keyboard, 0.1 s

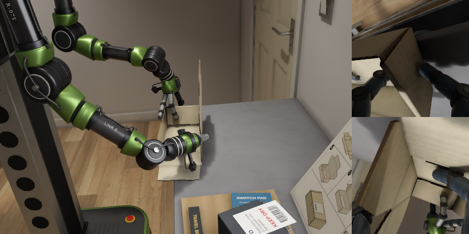R 21 605 943, 33 47 82, -90 41 13, 66, tips 0 -21 147, 12 37 146, -12 87 141. L -48 606 1150, 15 91 -39, 48 28 83, 67, tips 0 20 145, 12 -103 129, -12 -24 150. Base. Camera 1423, -4 47 88, 100 9 0

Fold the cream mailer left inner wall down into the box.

R> z5 L> d2 s1 q3 j1 x3 index 0 -1 -2
